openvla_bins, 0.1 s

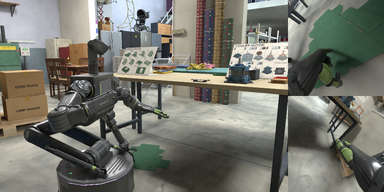R 24 147 1142, 18 95 24, 93 -25 28, 30, tips 56 104 74, 26 143 97, 4 153 102, -18 145 97, -40 123 85. L -125 610 1974, -1 100 3, -32 3 -95, 53, tips 16 -17 107, 23 -126 114, 6 -44 75, -10 -40 66, -21 -39 60. Base. Camera 968, -1 -98 -18

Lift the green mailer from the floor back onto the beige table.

128 128 128 128 128 128 79 128 128 128 128 128 128 128 128 128 128 128 128 128 128 128 128 128 128 128 128 128 134 128 128 128 128 128 128 128 128 128 128 128 128 128 128 128 128 128 128
